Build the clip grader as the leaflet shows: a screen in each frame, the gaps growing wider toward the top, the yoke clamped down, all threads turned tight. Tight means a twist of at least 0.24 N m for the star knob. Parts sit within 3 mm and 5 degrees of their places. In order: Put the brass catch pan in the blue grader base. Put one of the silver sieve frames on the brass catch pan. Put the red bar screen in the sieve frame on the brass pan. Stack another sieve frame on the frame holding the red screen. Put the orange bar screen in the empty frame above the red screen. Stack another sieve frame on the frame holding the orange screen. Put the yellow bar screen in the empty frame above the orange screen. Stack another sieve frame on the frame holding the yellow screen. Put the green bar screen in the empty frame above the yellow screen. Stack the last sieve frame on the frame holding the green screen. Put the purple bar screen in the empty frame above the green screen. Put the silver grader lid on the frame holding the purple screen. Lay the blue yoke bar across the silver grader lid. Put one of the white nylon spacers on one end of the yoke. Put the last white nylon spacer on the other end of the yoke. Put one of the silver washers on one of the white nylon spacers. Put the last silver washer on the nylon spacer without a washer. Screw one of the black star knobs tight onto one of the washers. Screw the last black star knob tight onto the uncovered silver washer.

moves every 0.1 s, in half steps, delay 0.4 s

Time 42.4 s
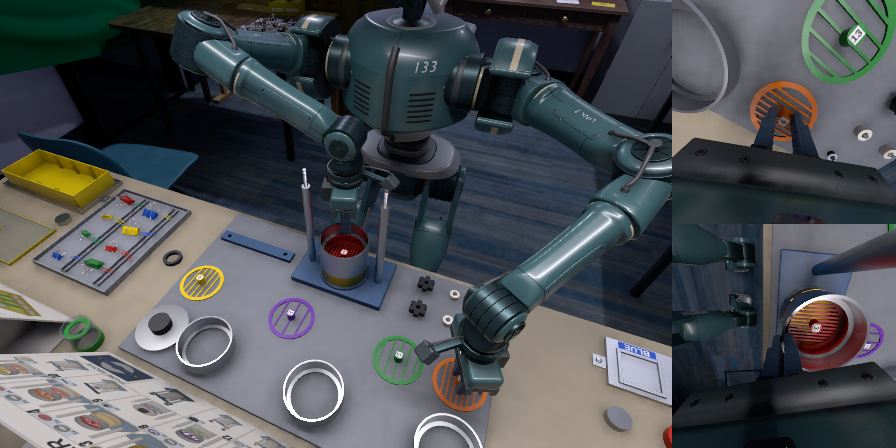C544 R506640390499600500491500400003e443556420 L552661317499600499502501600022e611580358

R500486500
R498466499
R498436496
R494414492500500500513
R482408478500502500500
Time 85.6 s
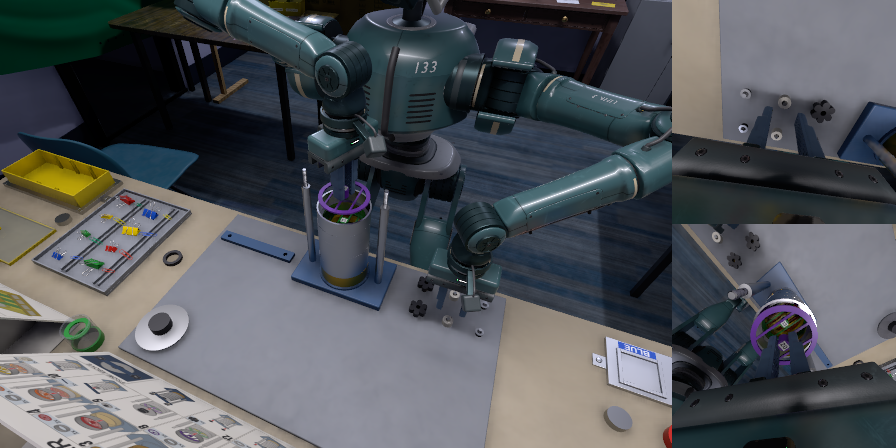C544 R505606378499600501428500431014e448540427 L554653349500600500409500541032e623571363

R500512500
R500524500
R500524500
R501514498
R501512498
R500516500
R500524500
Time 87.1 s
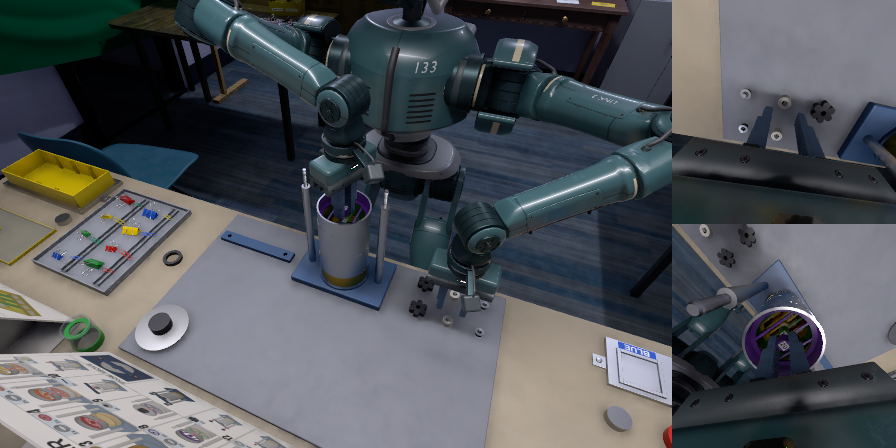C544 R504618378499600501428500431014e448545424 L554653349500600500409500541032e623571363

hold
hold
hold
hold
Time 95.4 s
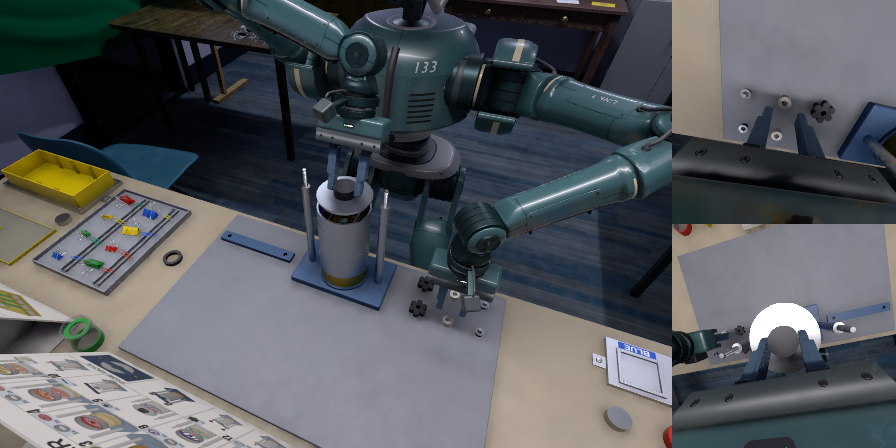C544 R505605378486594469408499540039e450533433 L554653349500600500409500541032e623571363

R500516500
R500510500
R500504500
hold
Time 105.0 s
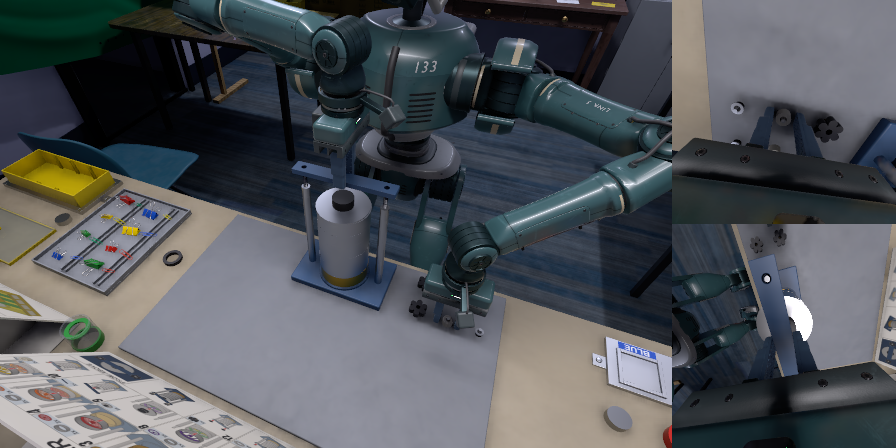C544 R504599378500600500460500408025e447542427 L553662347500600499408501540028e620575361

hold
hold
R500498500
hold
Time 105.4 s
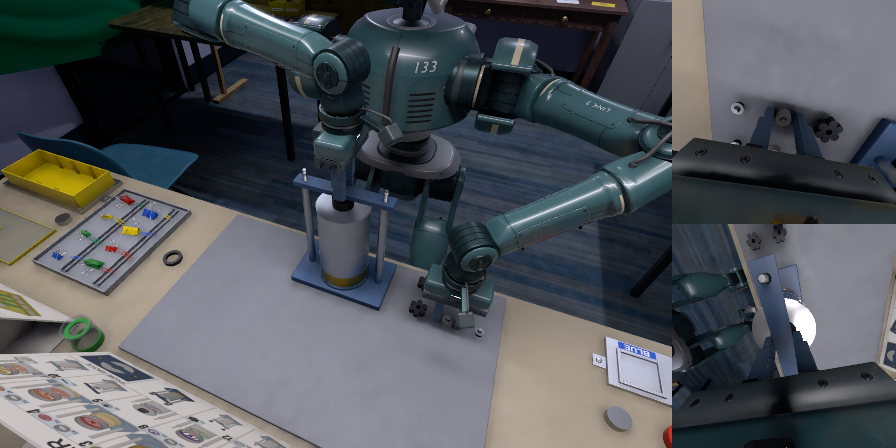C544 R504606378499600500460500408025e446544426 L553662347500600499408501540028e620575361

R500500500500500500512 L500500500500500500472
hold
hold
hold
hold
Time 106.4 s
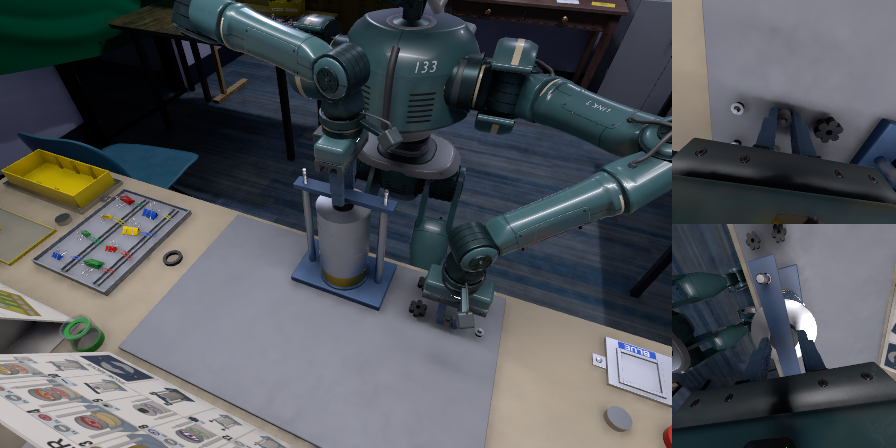C544 R504607378500600500460500408037e446545425 L553662347500600499408500540019e620575361

R418490533 L482412537
R403494536 L477410546e500456510
R395496535 L476410551e492452509
R394498531 L476410551e492454509
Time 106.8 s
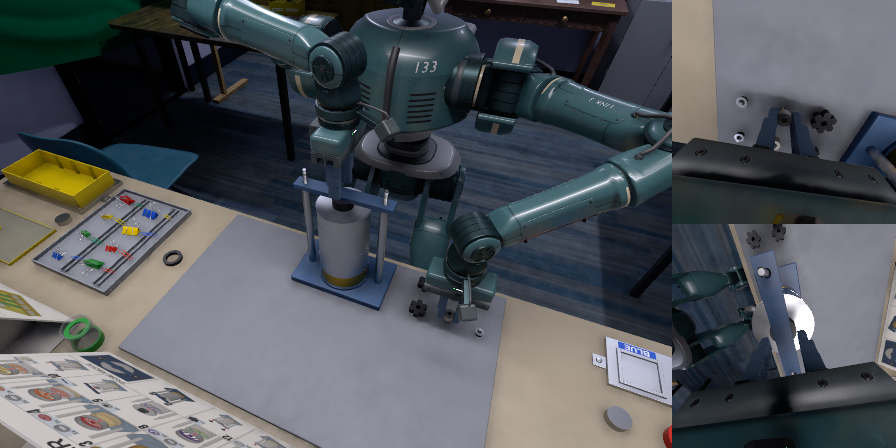C544 R502603379499600500460500408037e444543428 L553655348500600499408500540019e621572362

R391504524 L478412552e490456510
R392508517 L476414551e484456510
R390510510 L468414548e474452510
R390512505 L458418548e461452507
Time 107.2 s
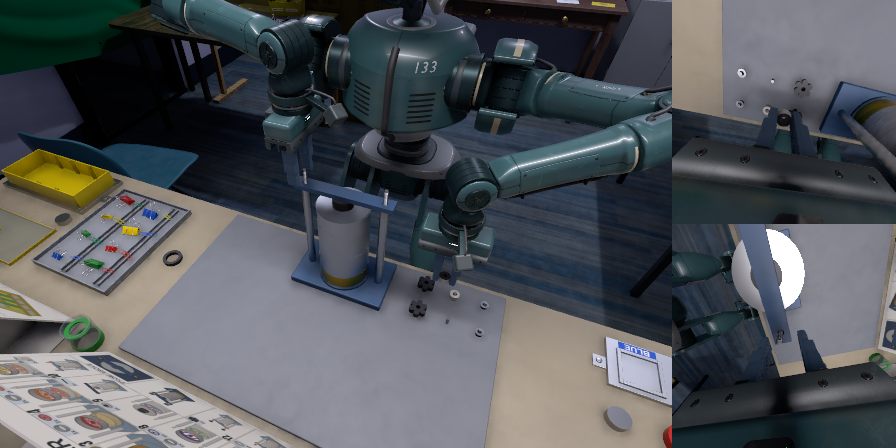C544 R485601386500600500460500408037e430545441 L549638356500600498408500540019e622564364

R387514502 L443426544e445452504
R389514502 L430440538e428454503
R392516502499502502500 L415452534
R401514501 L408462530
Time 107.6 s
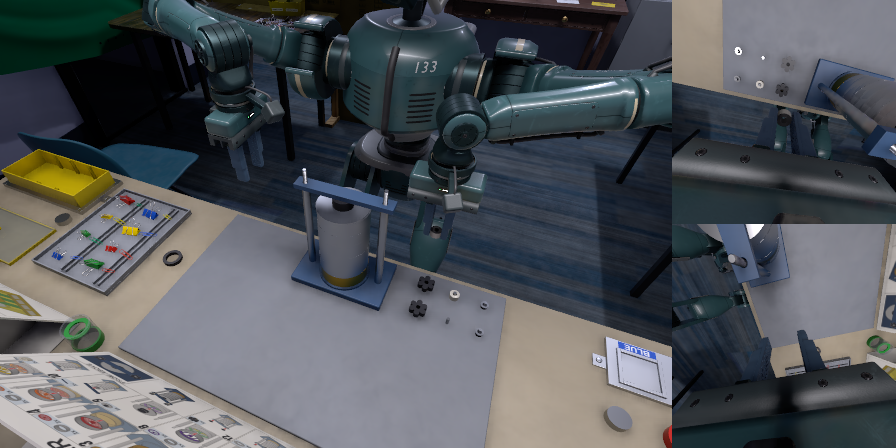C544 R460602390500600500460500408037e420552454 L543617368500600499408500540019e618554367

R423510499 L403470526
R449506499 L401472525
R476504501 L400474524
Re502494501 L401472525
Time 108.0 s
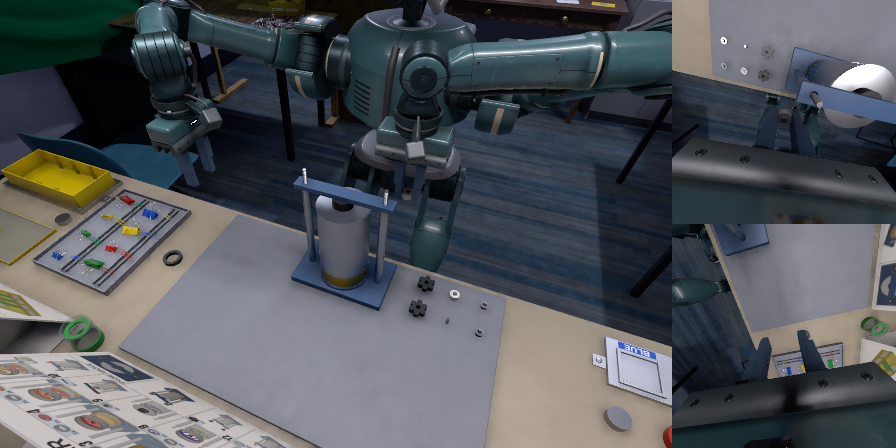C544 R436605391500600500460500408037e414558463 L528603377500600499408501540019e603544367

R500500500 L406474523
R501498498 L411476523
L431482518
L455488510
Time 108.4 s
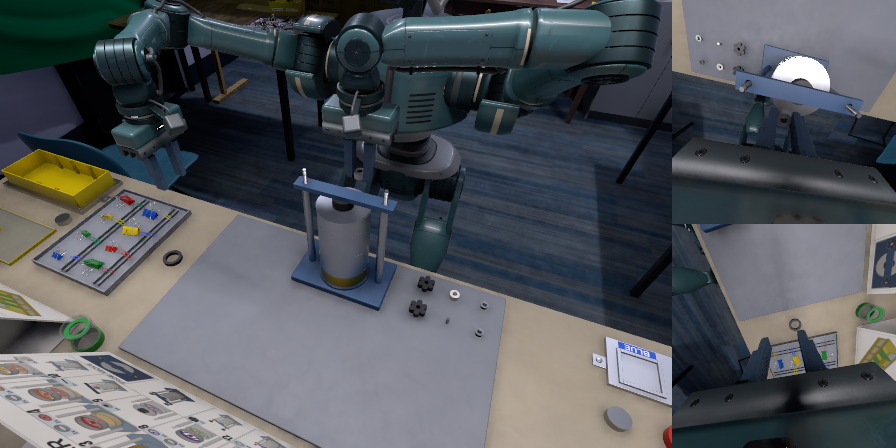C544 R424607391500600500460500408037e413561465 L507597383501600500408501540019e582540369

L479494503
hold
hold
hold
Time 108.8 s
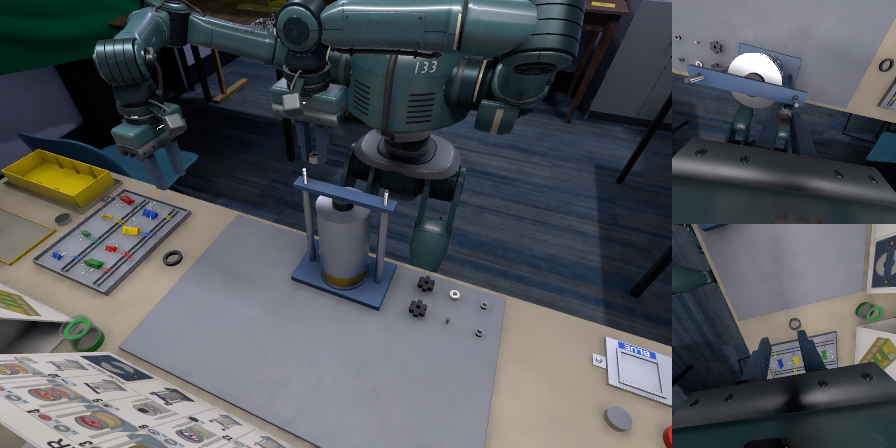C544 R424607391500600500460500408037e413560465 L491593387501600500409501540019e564539375

hold
hold
hold
L498506496
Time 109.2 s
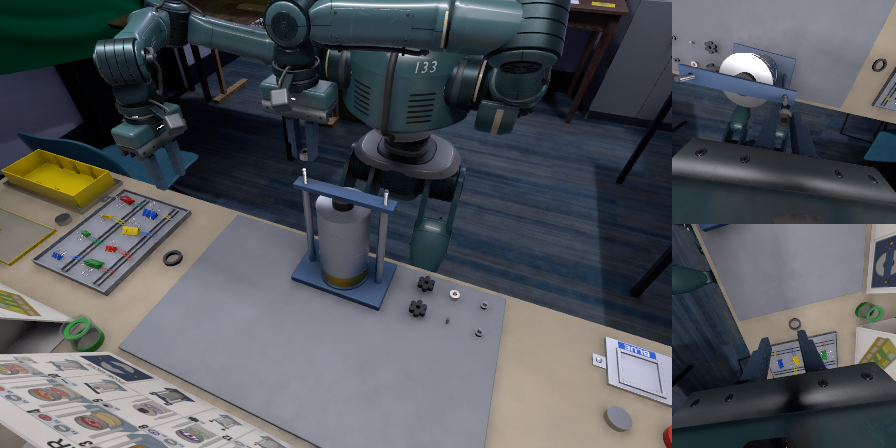C544 R424607391500600500460500408037e413560465 L487591388500600500409500540019e562539376

L496512492
L496514489
L496514489
L497512495
L498512499
L500514500
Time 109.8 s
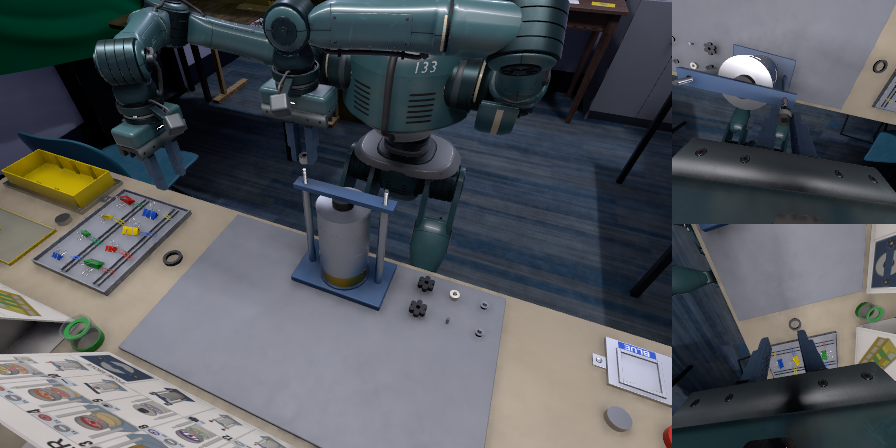C544 R424607391500600500460500408037e413560465 L486593387500600500409500540019e561540376

L501516498
L500524500e500502497
L500532500e500504497
L500530500
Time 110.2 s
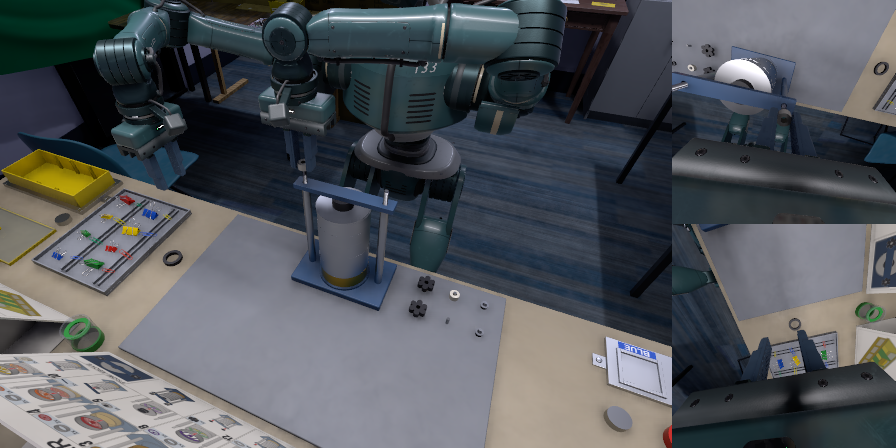C544 R424607391500600500460500408037e413560465 L486596386500600499409500540019e561541375

L500520500
L500508500
hold
hold
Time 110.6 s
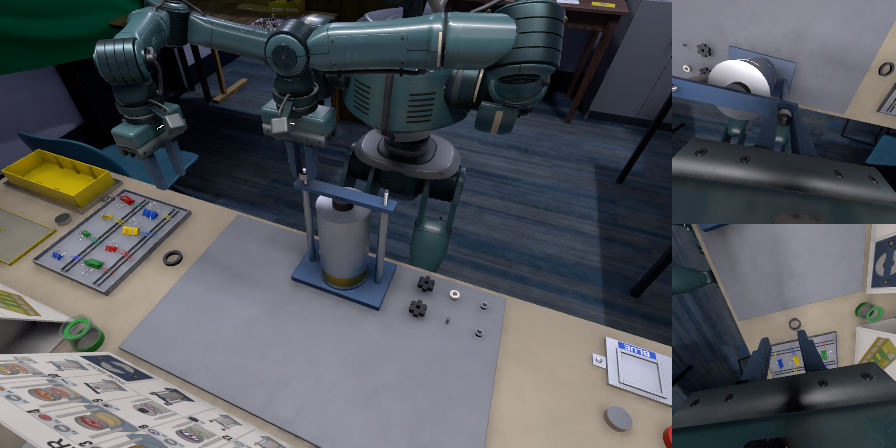C544 R424607391500600500460500408037e413560465 L486601386500600499409500540019e561542374

L500502500500500500510
hold
hold
hold
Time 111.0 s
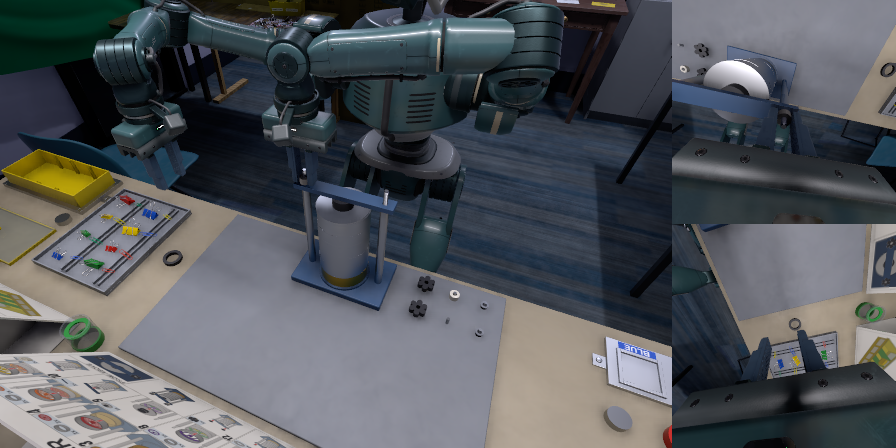C544 R424607391500600500460500408037e413560465 L486603386500600499409500540019e561543374

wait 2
L500482500
L503464500500500500503
L516446500
L534444497
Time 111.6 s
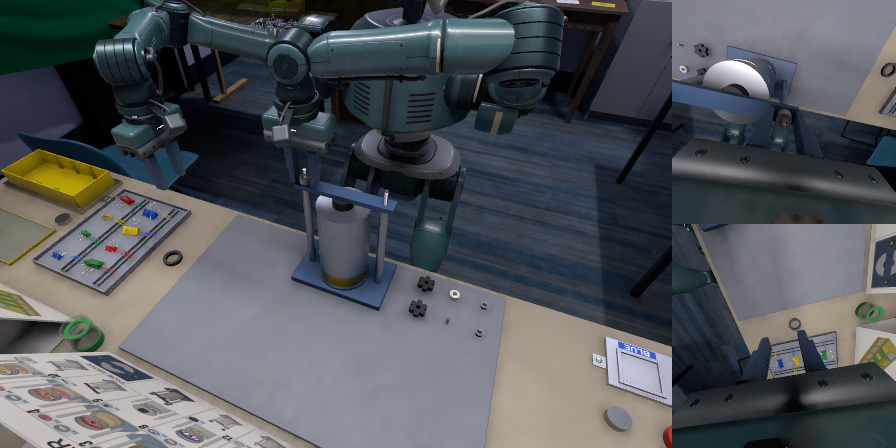C544 R424607391500600500460500408037e413560465 L486603386500600499409500540029e561543374

L561474496
L582512495
L593542494
L596554494
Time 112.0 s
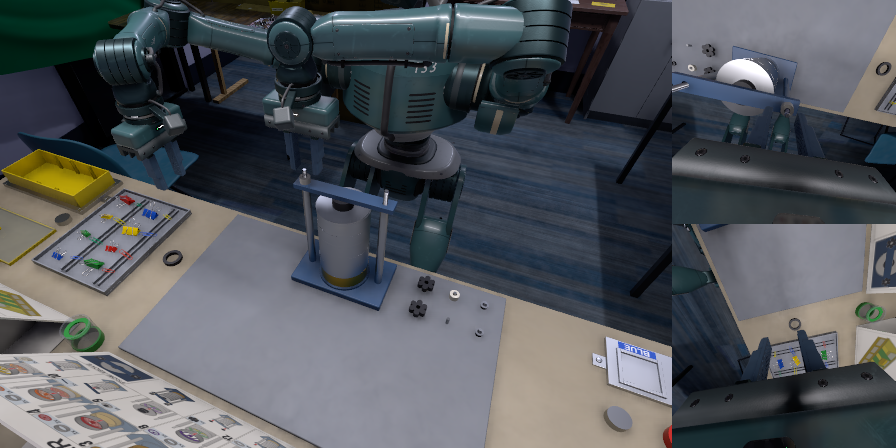C544 R424607391500600500460500408037e413560465 L488595386500600499408500540032e562540375

L598560495
L596562494
L593566491e587526486
L591568487e584530489
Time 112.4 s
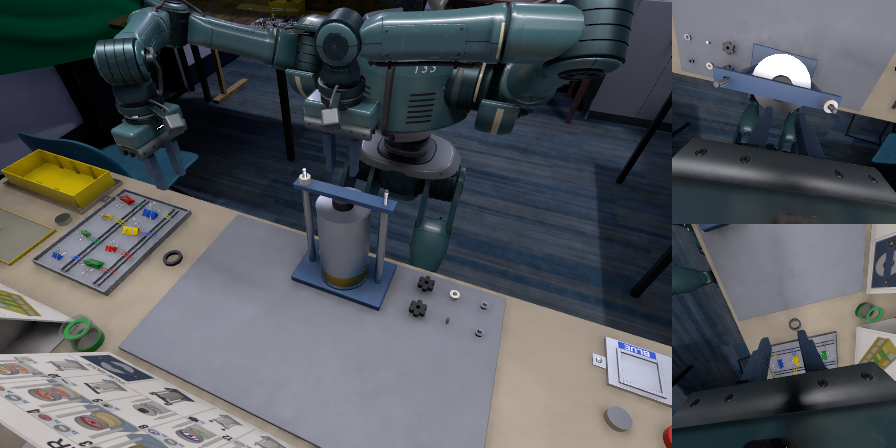C544 R424607391500600500460500408037e413560465 L505598384499600499409500540032e577539371

L586572481e580538491
L579574474e576546493
L571580468e569550495
L567582462500502500500e562550500
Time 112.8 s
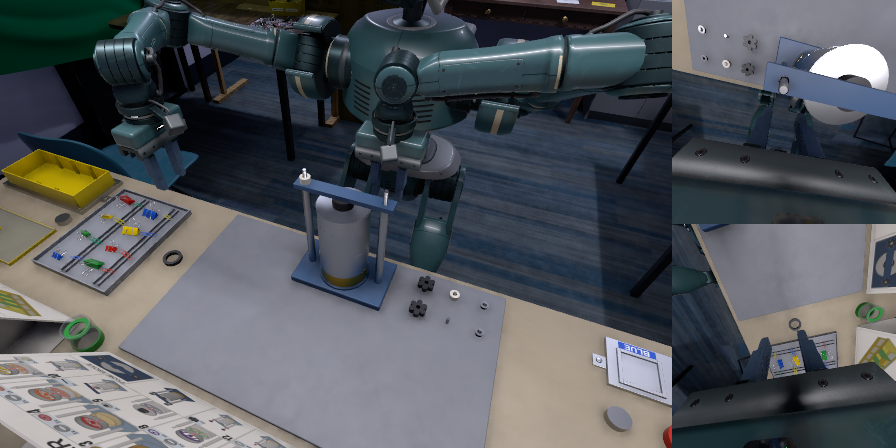C544 R424607391500600500460500408037e413560465 L525612382499600499408500540032e596544366

L564584460
L562584460
L559582460
L558578462
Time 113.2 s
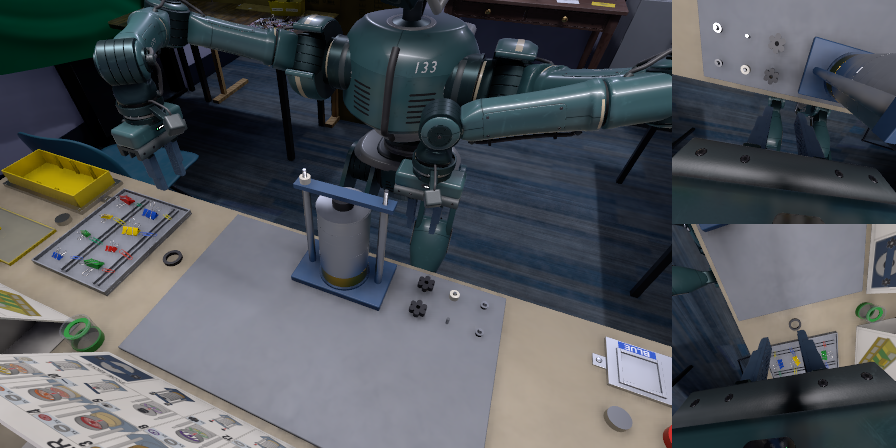C544 R424607391500600500460500408037e413560465 L542628376500600499409500540032e613554365

L545560470e542552512
L529538480
L513516490
L504504495
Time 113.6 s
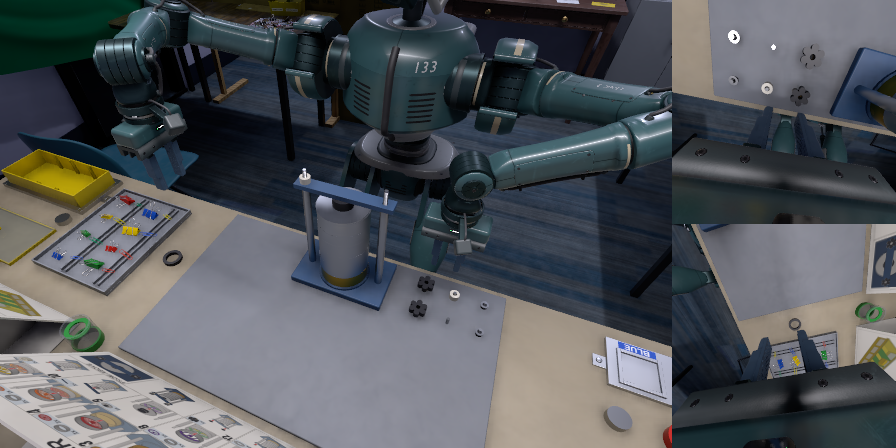C544 R424607391500600500460500408037e413560465 L555646367499600499409500541032e625565366

hold
L500500500
hold
hold
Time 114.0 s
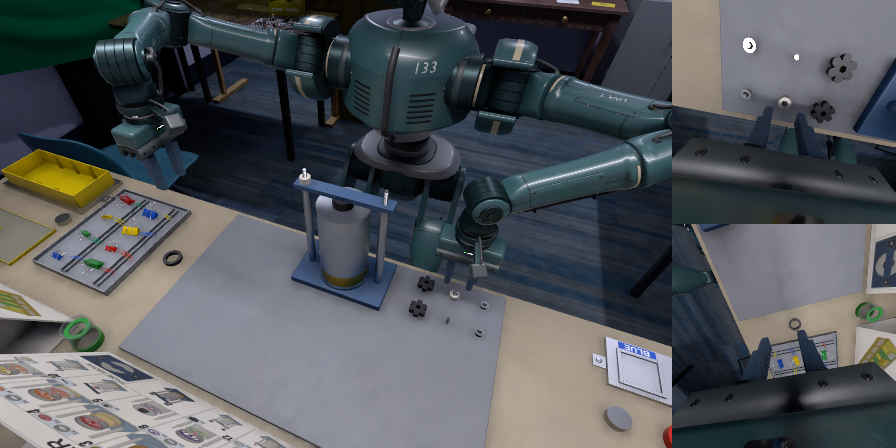C544 R424607391500600500460500408037e413560465 L560653364500600499409500541032e631572368

hold
L498510496
L495520491500498500496
L495530491
L498534493500500500500e494522492
L500530497e497526495
L501522498e501524498
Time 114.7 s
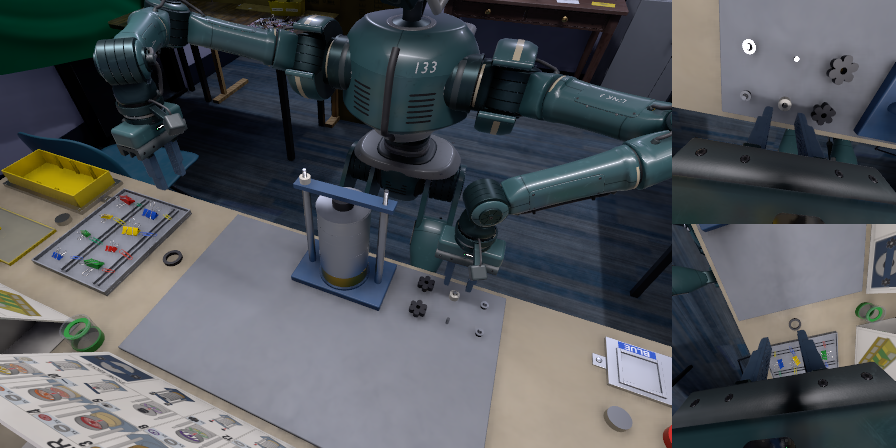C544 R424607391500600500460500408037e413560465 L560655363500600499409500541032e631573367

L500510500
hold
hold
L500500500500500500472
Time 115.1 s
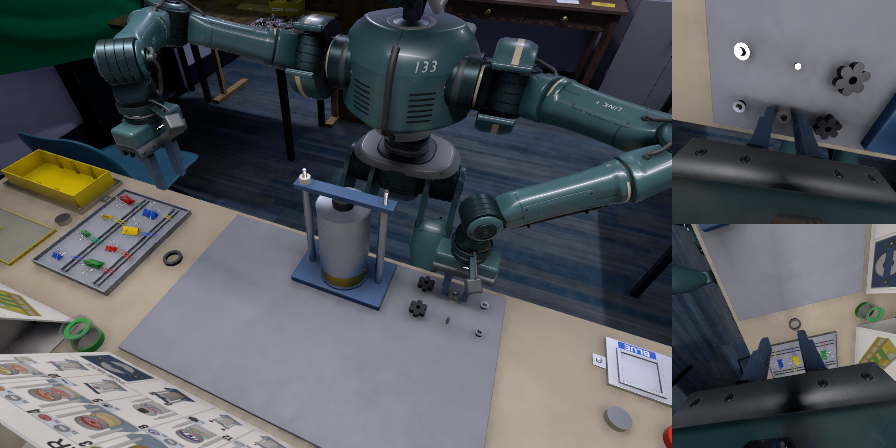C544 R424607391500600500460500408037e413560465 L559661362500600499409500541028e629577366

hold
hold
hold
hold
hold
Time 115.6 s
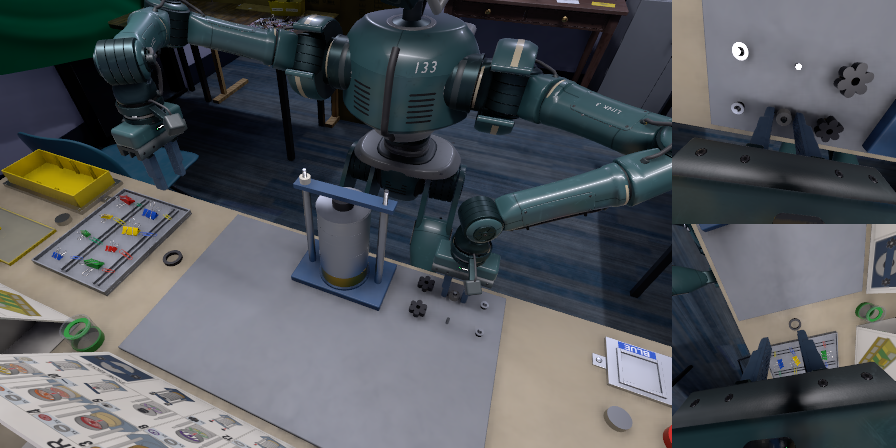C544 R424607391500600500460500408037e413560465 L560662362500600499409500541024e630578366

L500486500
L497468500
L489440501
L478420505
L468408507
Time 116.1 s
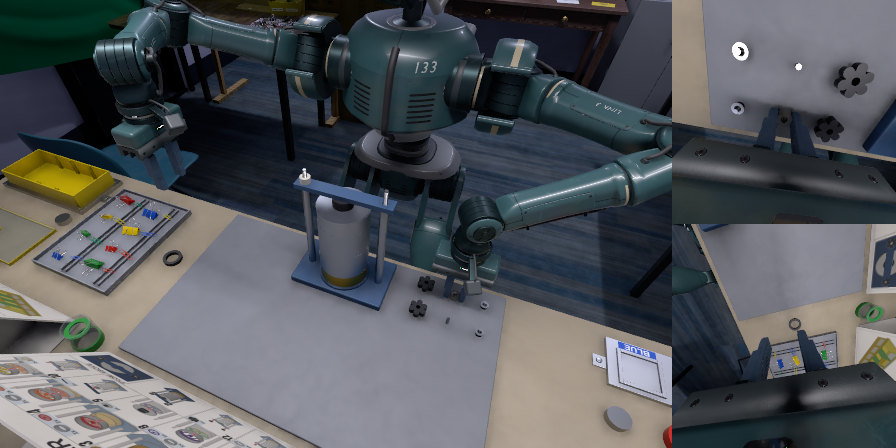C544 R424607391500600500460500408037e413560465 L560662362500600499409500541019e630578366

L460406508e470452493
L457406508e467448493
L457406508e465450495
L458406510
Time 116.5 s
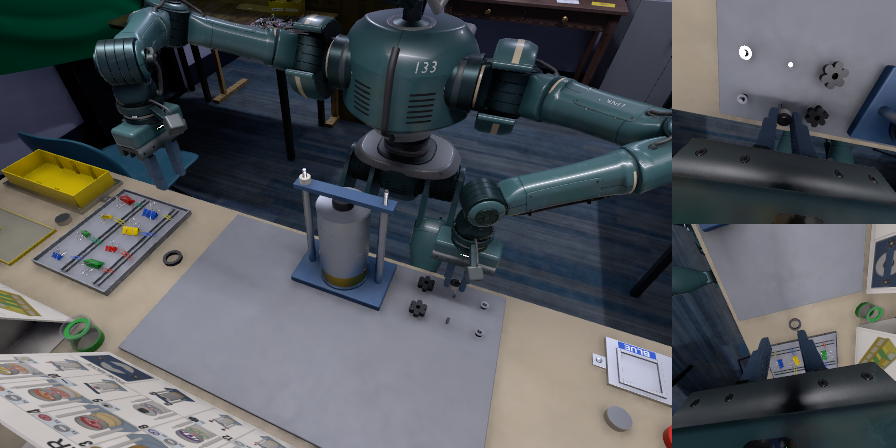C544 R424607391500600500460500408037e413560465 L557650362499600499409500540019e630574366

L457404508
L457406508
L457406508
L453408510
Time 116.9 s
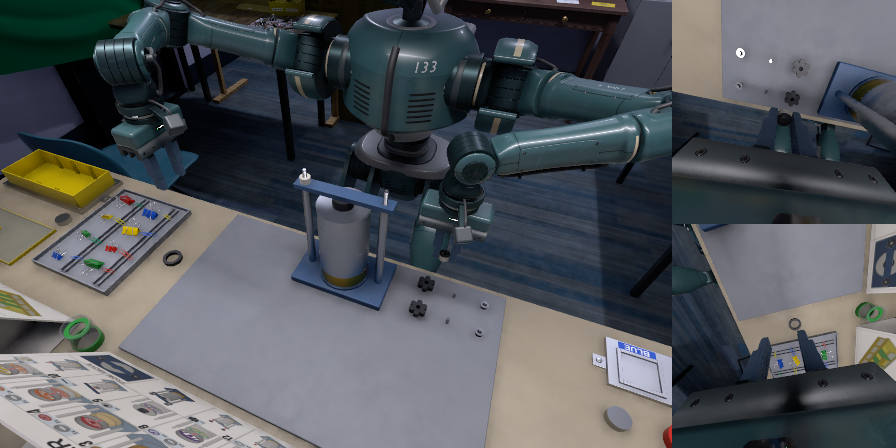C544 R424607391500600500460500408037e413560465 L549630364500600499409500541019e624564365

L447412513e448448509
L438426519
L431442521
L443466518
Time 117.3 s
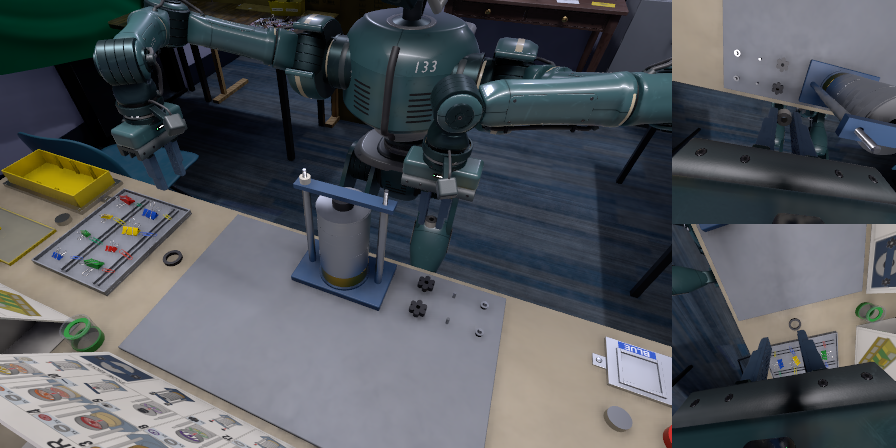C544 R424607391500600500460500408037e413560465 L539610367500600499409500541019e615555365

L461484512
L482494506
L493498502
hold
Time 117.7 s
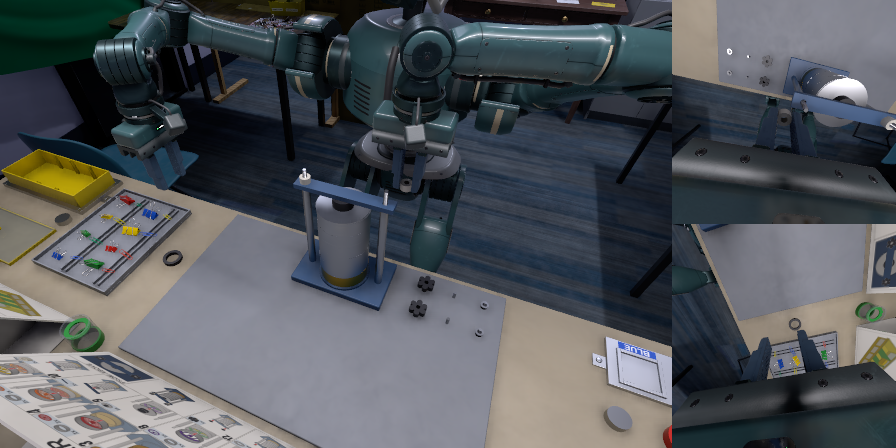C544 R424607391500600500460500408037e413560465 L527593371500600499409500541019e602545367

L500500500
hold
hold
hold
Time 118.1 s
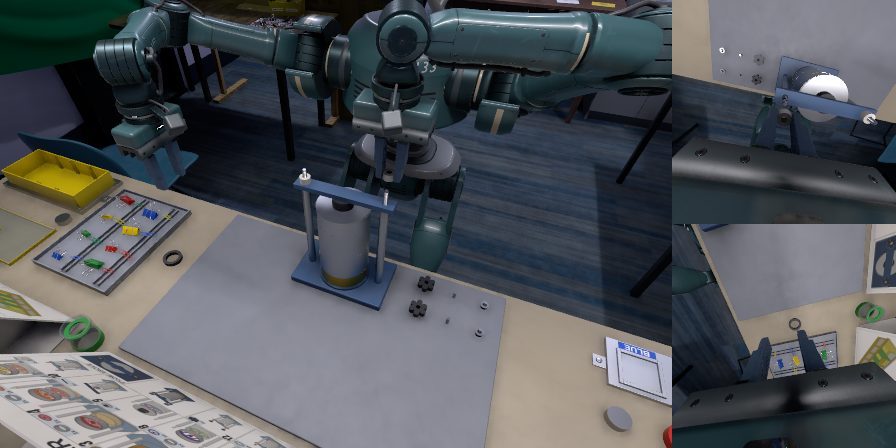C544 R424607391500600500460500408037e413560465 L521591372500600500409500541019e597543367

L499506494
L498512490
L496514489
L496514492
L498514496
L500512497
L500512500
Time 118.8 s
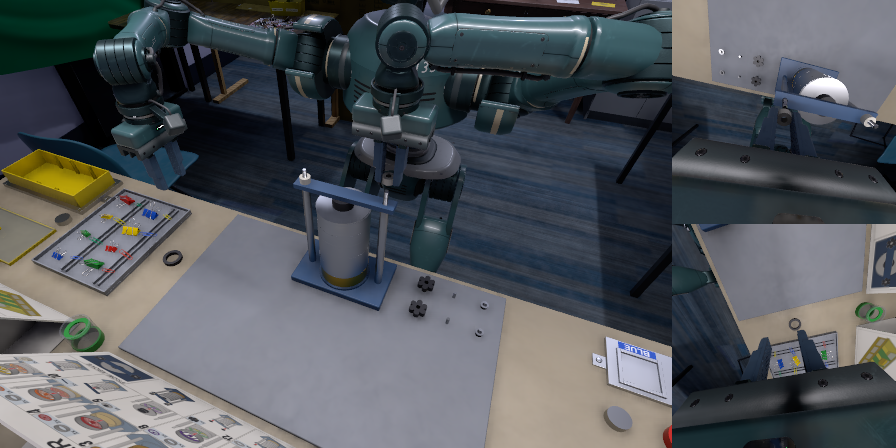C544 R424607391500600500460500408037e413560465 L521593371499600500409500541019e597544367

L500516500
L500526500
L500532500
L500528500
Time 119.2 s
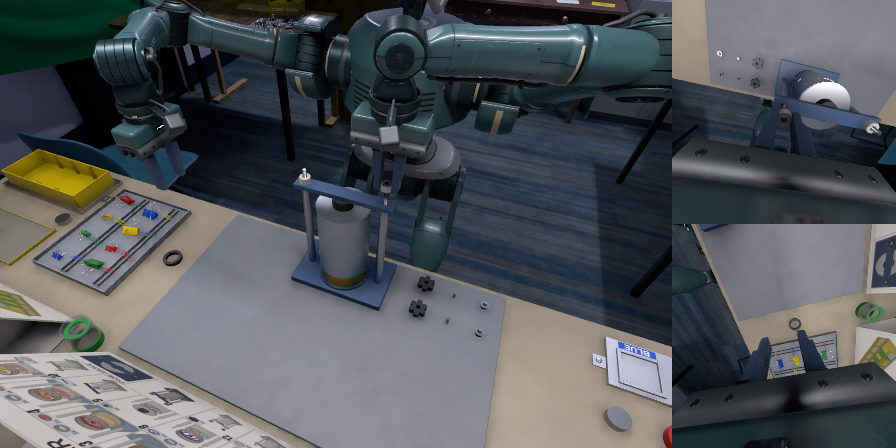C544 R424607391500600500460500408037e413560465 L521595370500600499409500541019e596545366

L500520500
L500510500
hold
hold
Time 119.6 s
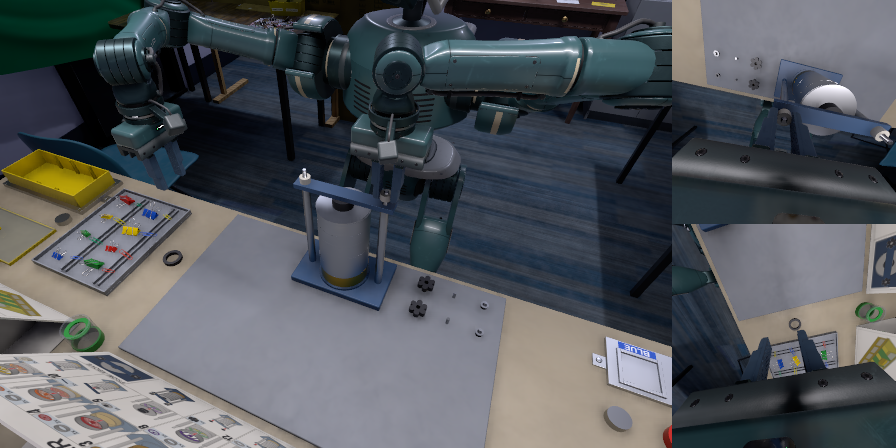C544 R424607391500600500460500408037e413560465 L521601370500600499409500541019e596547365

L500500500500500500510
L500500500500500500509
hold
hold
hold
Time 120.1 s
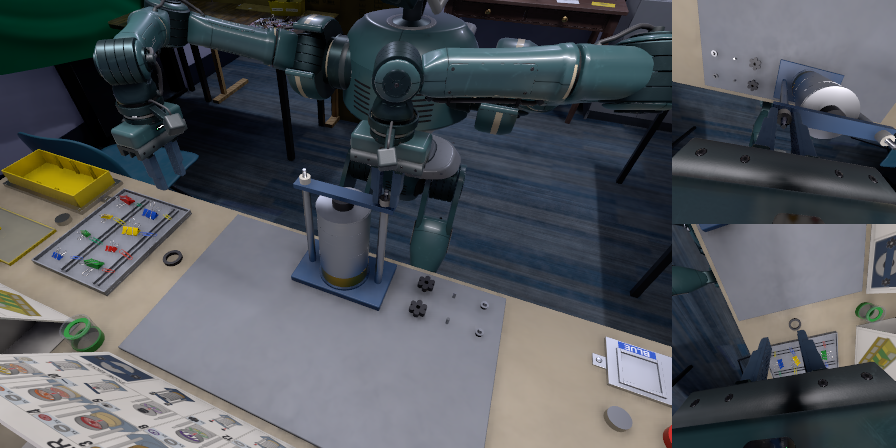C544 R424607391500600500460500408037e413560465 L521603370499600500409500541019e596548364

hold
L500486500
L501468498
L509454495
L519452490
L537482481
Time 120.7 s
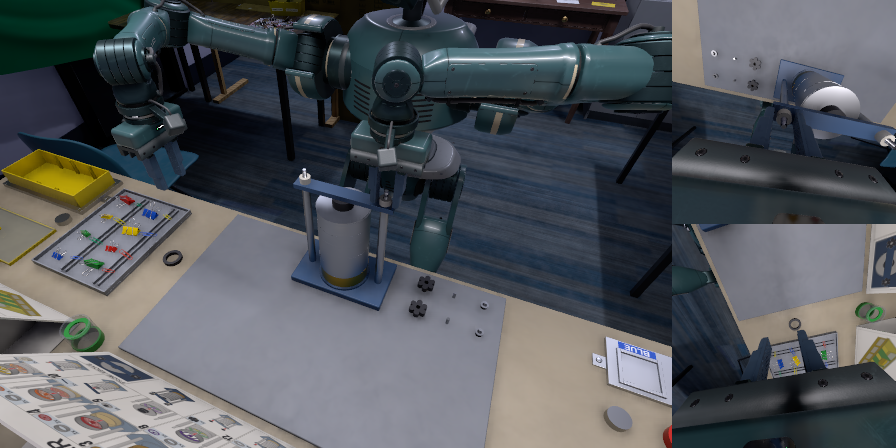C544 R424607391500600500460500408037e413560465 L521603370499600500409500541028e596548364

L553522471e552516499
L562554466e562530497
L565570465
L565578468
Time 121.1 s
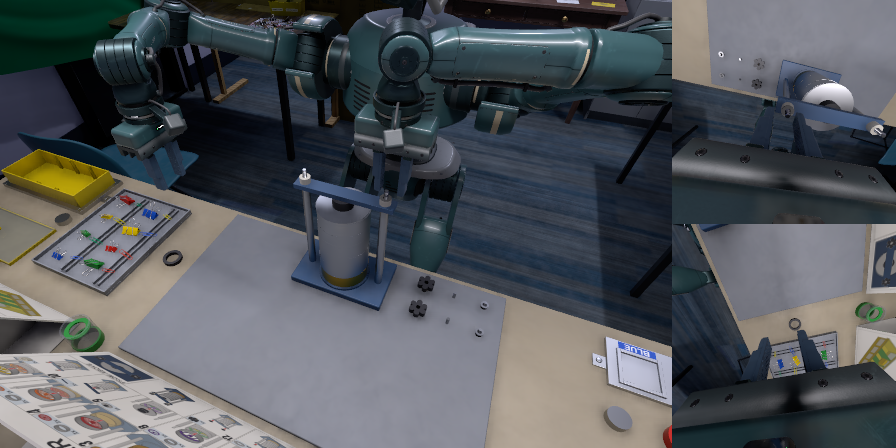C544 R424607391500600500460500408037e413560465 L523595369499600499409500541028e598546366

L562578469
L561582470
L560584472
L556586473
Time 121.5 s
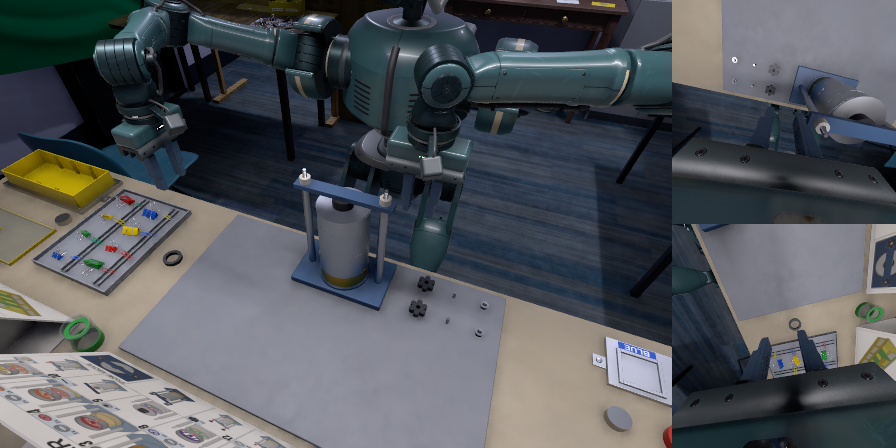C544 R424607391500600500460500408037e413560465 L535604362499600500409500541028e611552365

L556586473e544538513
L556586473
L554584472
L554584472
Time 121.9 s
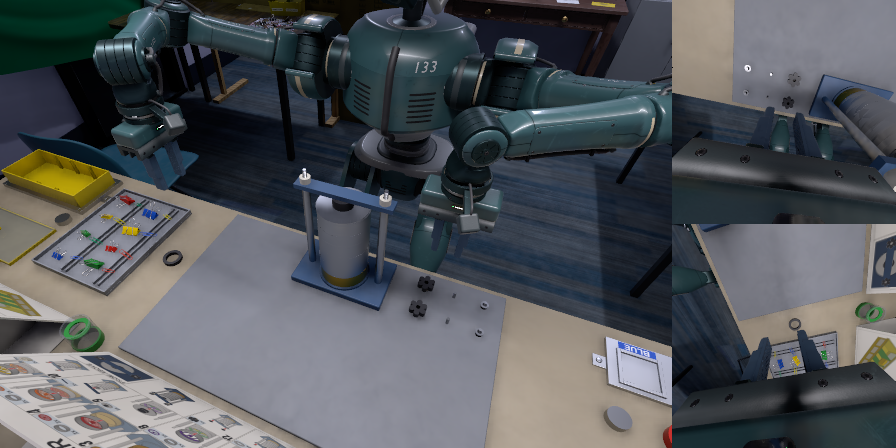C544 R424607391500600500460500408037e413560465 L548621356499600499409500541028e623562366

L552578475
L538558482
L525538489
L511516493
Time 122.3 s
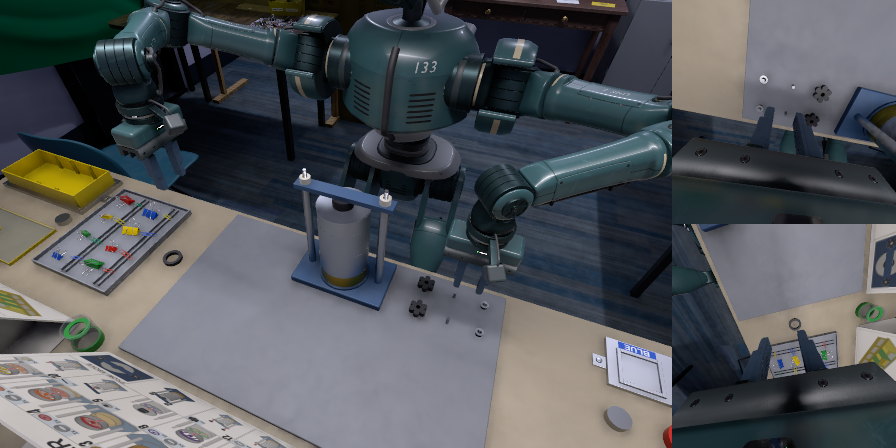C544 R424607391500600500460500408037e413560465 L558637350500600500409500541028e632571368

hold
L500500500
hold
hold
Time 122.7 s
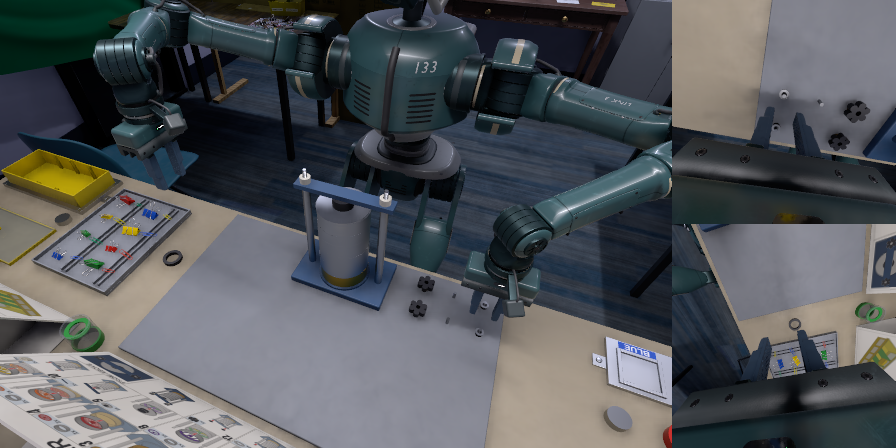C544 R424607391500600500460500408037e413560465 L568652345500600499409500541028e637577371

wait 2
L496508492
L493516484500500500496
L491528480
L491534482
L496530489
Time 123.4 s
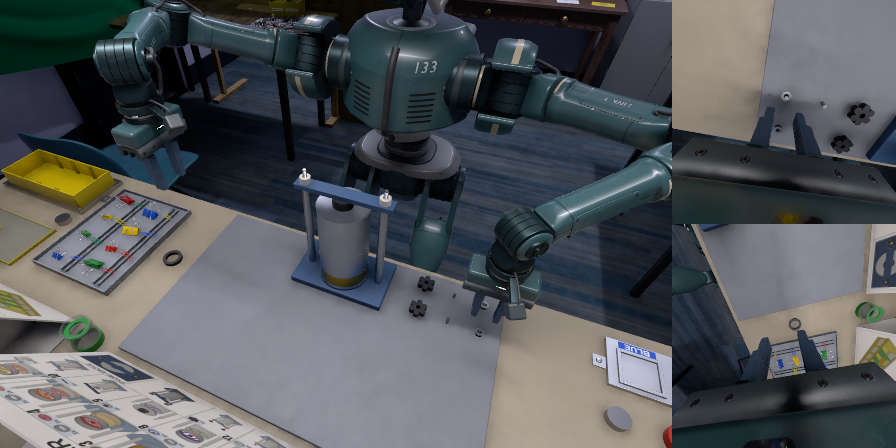C544 R424607391500600500460500408037e413560465 L569653345500600499409500540028e637577371

L498520496e489498494
L500510500e498496499
hold
hold
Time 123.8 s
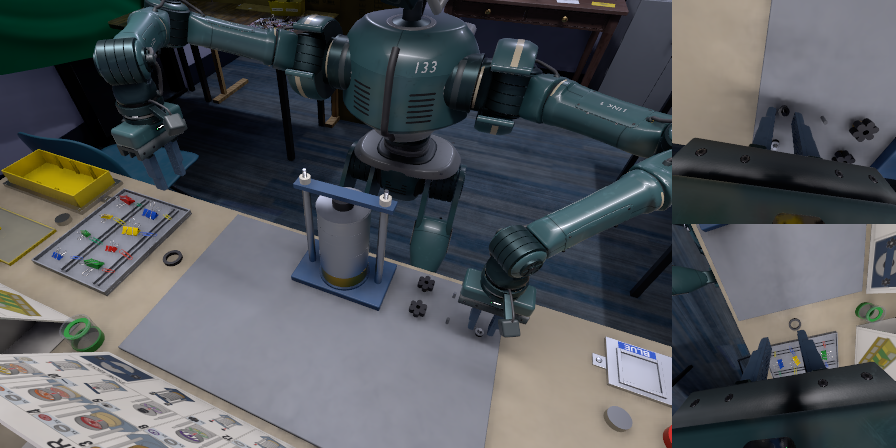C544 R424607391500600500460500408037e413560465 L567659341500600499409500540024e634579368

L500502500500500500476
hold
L500500500
hold
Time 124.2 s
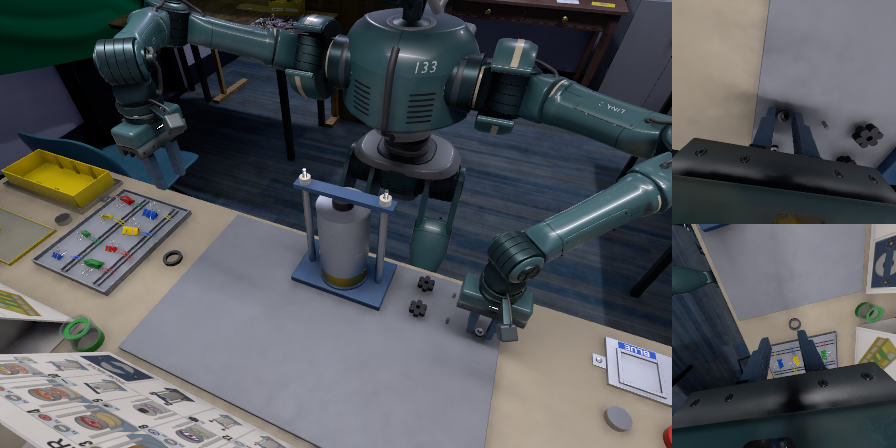C544 R424607391500600500460500408037e413560465 L567661341500600499409500541024e633579367

hold
hold
L500482500
L500460500
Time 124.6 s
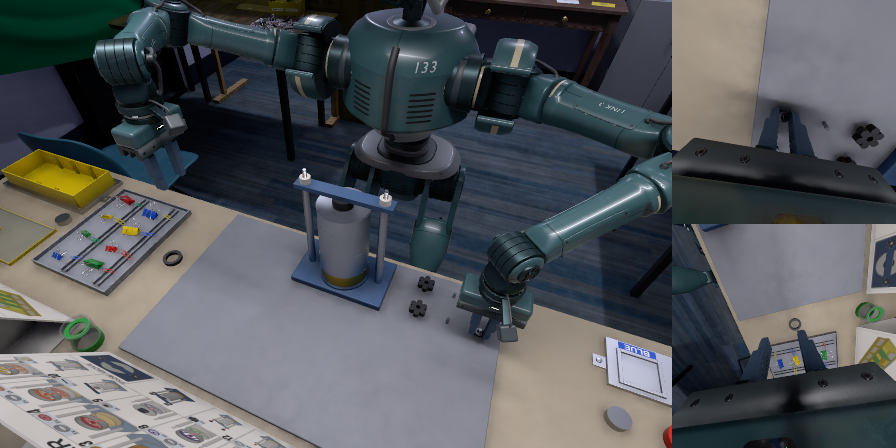C544 R424607391500600500460500408037e413560465 L567661341500600499409500541015e632579367

L500430500
L498404499
L494392501
L489388504e499458507
L478388508
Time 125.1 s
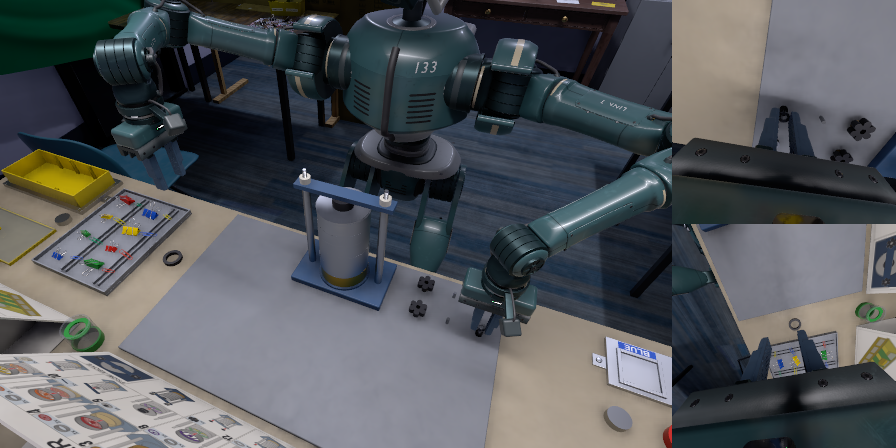C544 R424607391500600500460500408037e413560465 L567655341500600499409500541015e633578368

L467390512
L459398518
L452400520
L445404522e452446492
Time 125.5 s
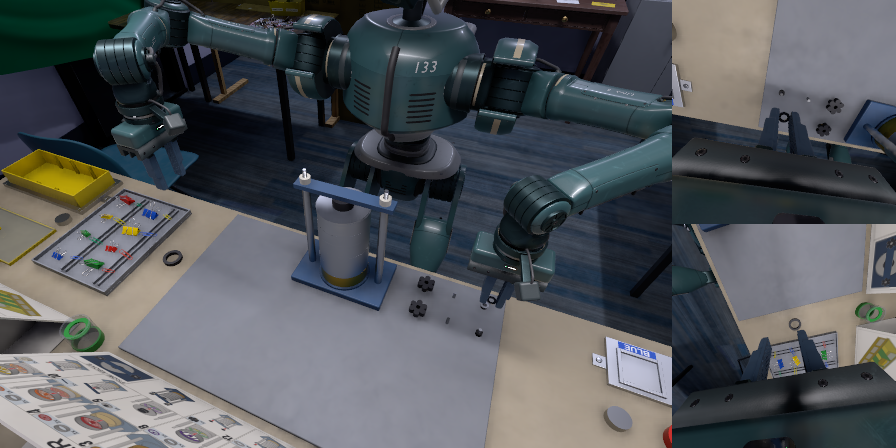C544 R424607391500600500460500408037e413560465 L565632342499600499409500540015e635571371

L443406525
L434416533
L423430540
L414452548
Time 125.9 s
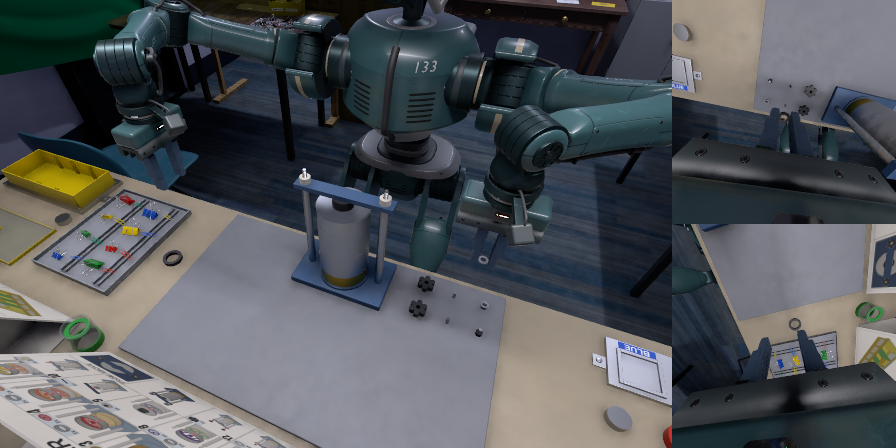C544 R424607391500600500460500408037e413560465 L557612345499600499409500541015e629562369

L406472554500500500500
L405490559e414466497
L403500560e413470501
L405504559e411476504
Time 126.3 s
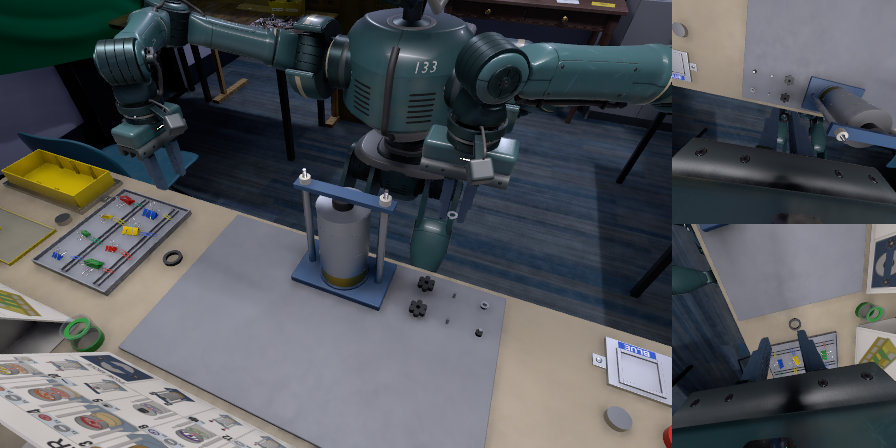C544 R424607391500600500460500408037e413560465 L541593353500600499409500541015e617551368

L402504562
L403502560
L405502561
L406504560
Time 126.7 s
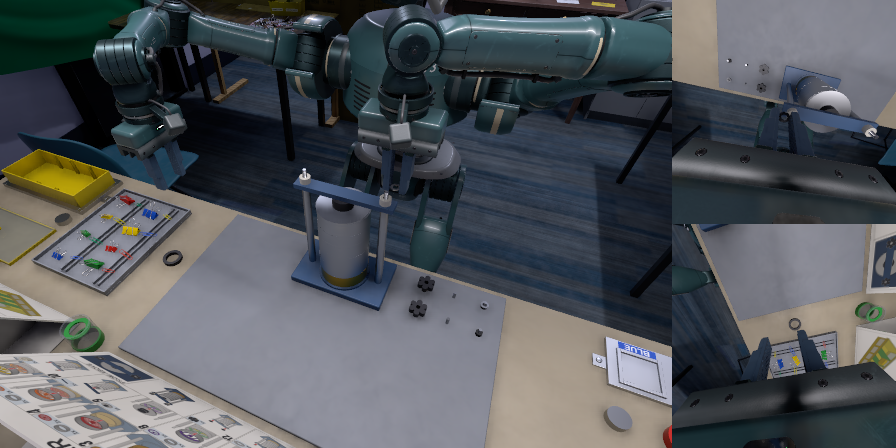C544 R424607391500600500460500408037e413560465 L521591366500600499409500541015e599544367

L409504557
L431502542
L455500530
L480500512
